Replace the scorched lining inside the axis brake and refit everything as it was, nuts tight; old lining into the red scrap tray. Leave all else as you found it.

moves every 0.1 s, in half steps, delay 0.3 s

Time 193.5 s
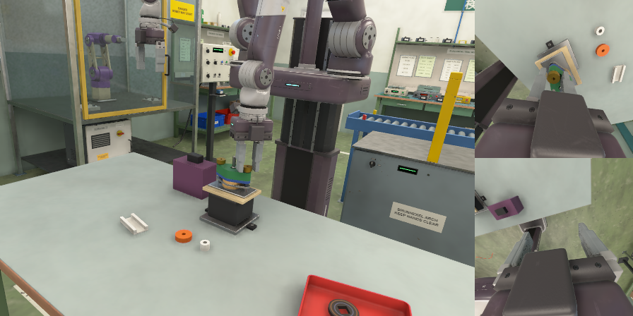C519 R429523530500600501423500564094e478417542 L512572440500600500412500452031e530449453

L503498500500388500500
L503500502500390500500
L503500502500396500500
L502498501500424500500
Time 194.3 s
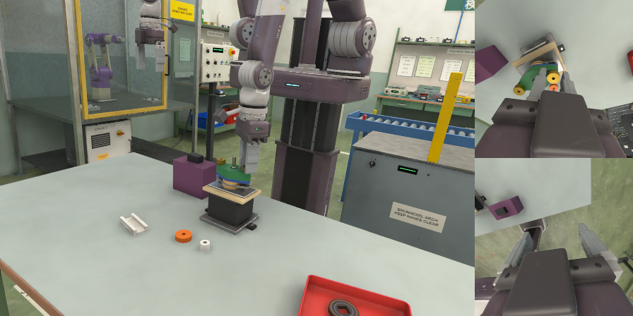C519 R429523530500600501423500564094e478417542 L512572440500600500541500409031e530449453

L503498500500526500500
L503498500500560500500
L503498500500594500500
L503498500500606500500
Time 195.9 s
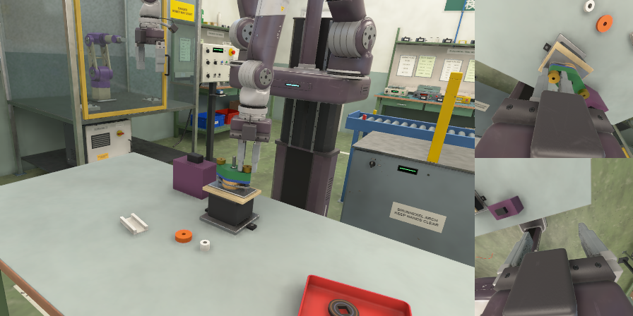C519 R429523530500600501423500564094e478417542 L512572440500600500407500538024e530449453

L503498500497610500500
L503498500497612500500
L503498500497612500500
L503498500497612500500
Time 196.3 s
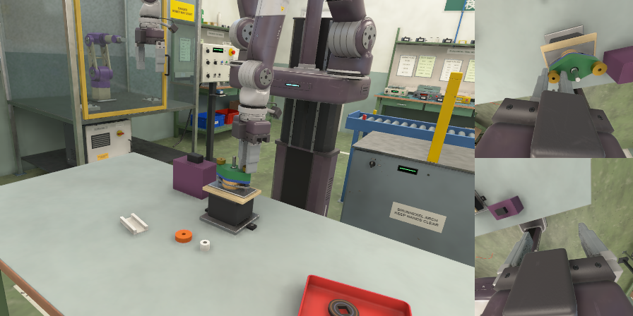C519 R429523530500600501423500564094e478417542 L512572440500600501466500594024e530449453

L503498500497610500500
L503498500497610500500
L503498500499612502500
L503498500499612502500
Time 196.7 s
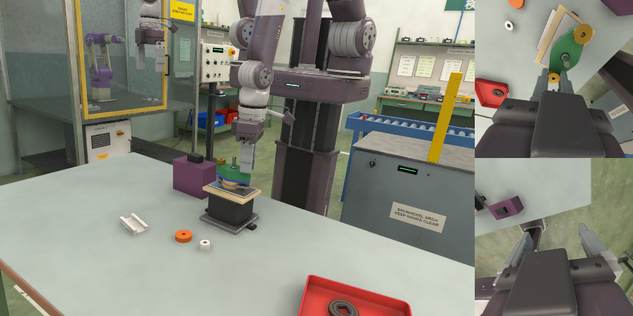C519 R429523530500600501423500564094e478417542 L512572440500600501547499588024e530449453

L503498500499612502500
L503498500499610502500
L503498500499608502500
L503498500499610502500
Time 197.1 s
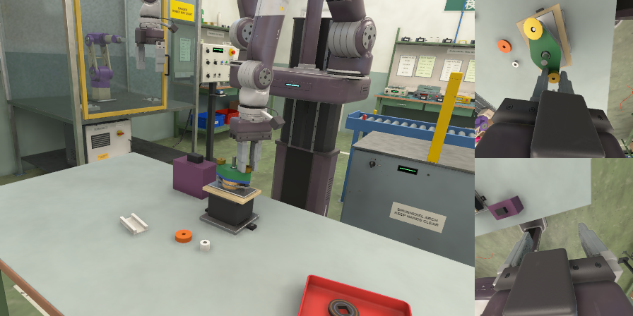C519 R429523530500600501423500564094e478417542 L512572440501600501597499524024e530449453

L503498500499602502500
L503498500499566502500
hold
hold
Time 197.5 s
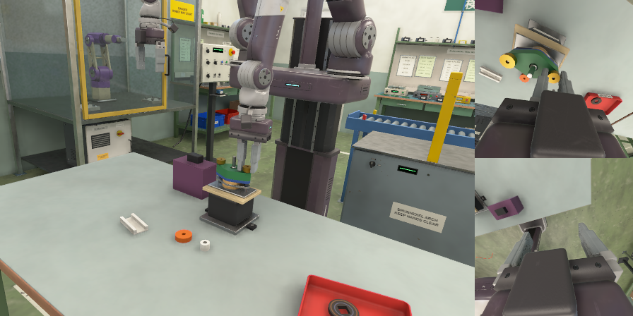C519 R429523530500600501423500564094e478417542 L512573440501600500583499445024e530449453

hold
L503496500499498502510
L503496500499490502508
L503498500499452502500
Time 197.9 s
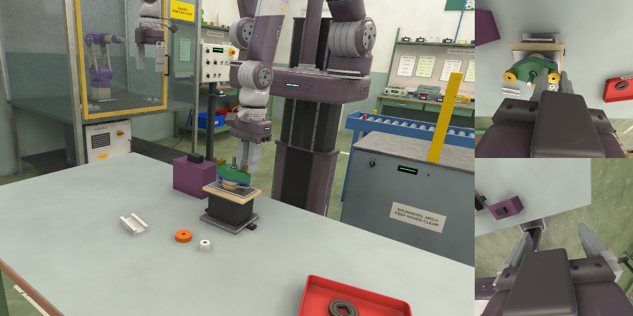C519 R429523530500600501423500564094e478417542 L512573440501600500572500430024e530449453

L503500500500414503500
L502500501502398501500
L502498501500396500500
L502498501500396500500
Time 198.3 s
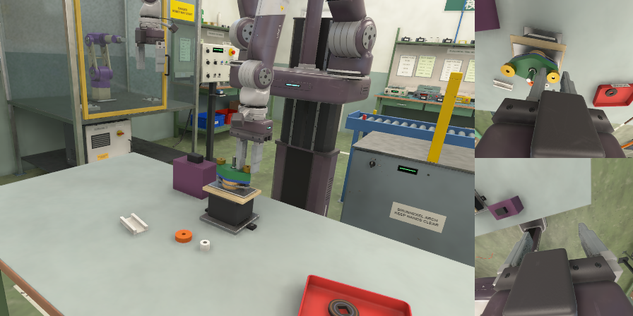C519 R429523530500600501423500564094e478417542 L512572440500600500591500459032e530449453

L503498500500394500500
L503498500500396500500
L502498501502396501500
L502500501502396501500
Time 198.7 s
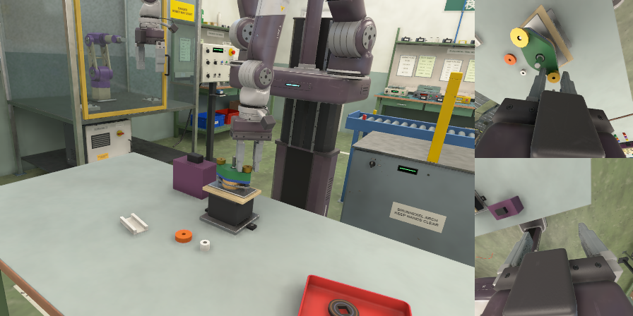C519 R429523530500600501423500564094e478417542 L512572440500600500593500536032e530449453

L503500500500394500500
L503498500500394500500
L503498502502396501500
L503498502502396501500
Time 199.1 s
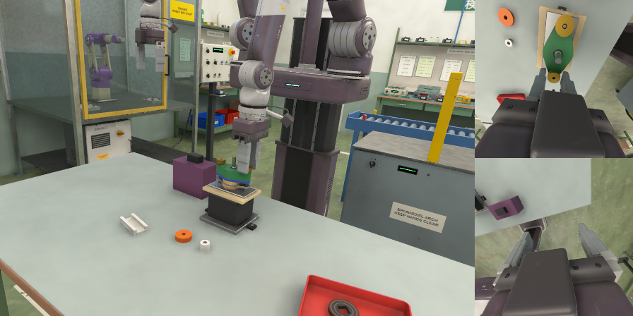C519 R429523530500600501423500564094e478417542 L512572440500600500540500592032e530449453

L503498500500396500500
L503500500500396500500
L502500501500394500500
L502498501502394501500
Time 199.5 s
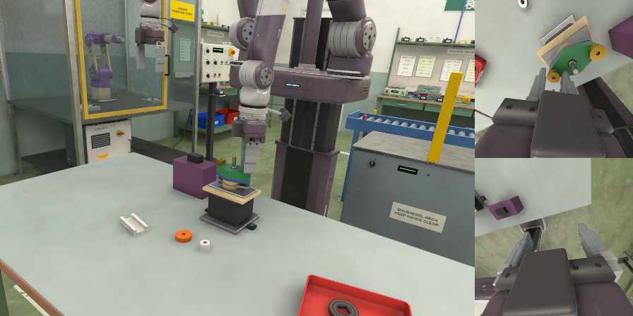C519 R429523530500600501423500564094e478417542 L512572440500600500463500593032e530449453

L502498501502394501500
L503498500500394500500
L503498500500396500500
L502498501500396503500
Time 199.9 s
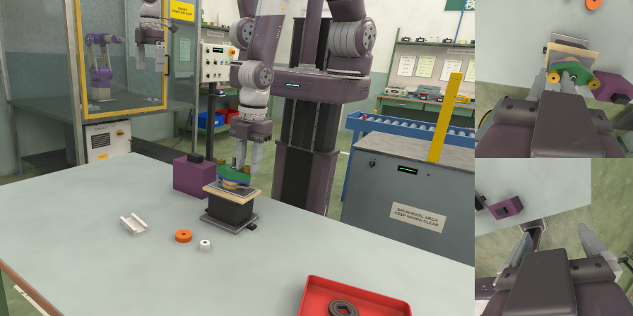C519 R429523530500600501423500564094e478417542 L512572440500600500407500538032e530449453

L502498501500396503500
L503500500500394500500
L503500500500400500500
L502498501500428500500
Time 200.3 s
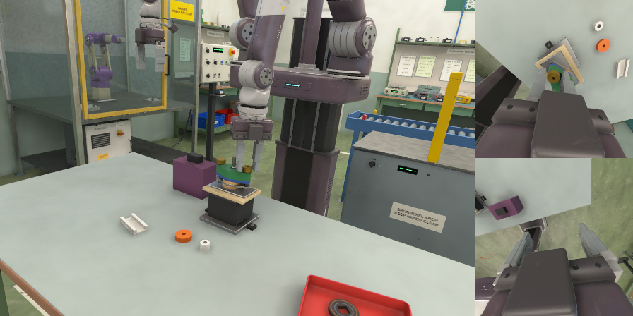C519 R429523530500600501423500564094e478417542 L512572440500600500408500461032e530448453

L502498501500460500481
hold
L503498500500500500500
L503498500499512502500
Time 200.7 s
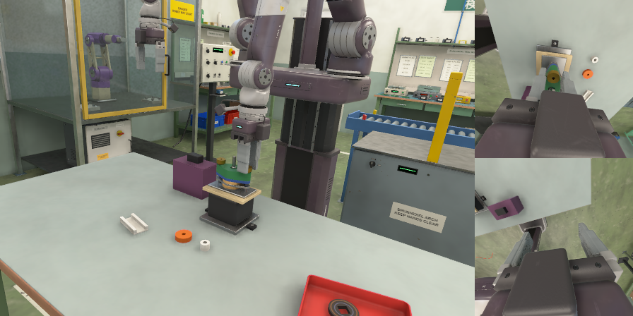C519 R429523530500600501423500564094e478417542 L512572440501600500442500418024e530449453

L503498500499526502500
L503498500500558500500
L503498500500588500500
L503498500500602500500
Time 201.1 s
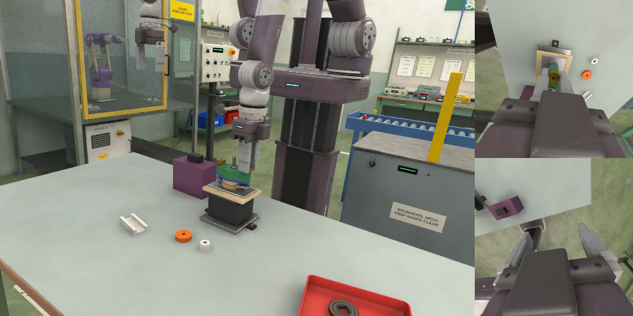C519 R429523530500600501423500564094e478417542 L512572440500600500436500423023e530449453

L503498500500604500500
L503498500500606500500
L503498500500606500500
L503498500500606500500
